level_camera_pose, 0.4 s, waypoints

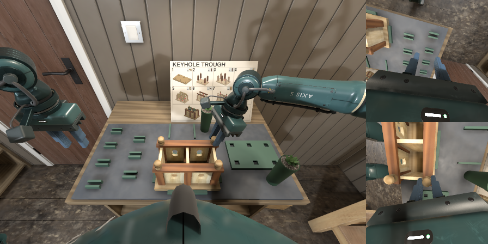R 108 395 312, -26 96 -7, -26 0 97, 21. L -295 324 244, 1 100 1, -100 1 0, 39. Base. Head 0 45. Camera 555, 0 71 71, 100 0 0
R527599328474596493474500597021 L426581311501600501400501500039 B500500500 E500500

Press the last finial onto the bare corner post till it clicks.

R527599328474596492474501597039 L426581311501600500400501500039
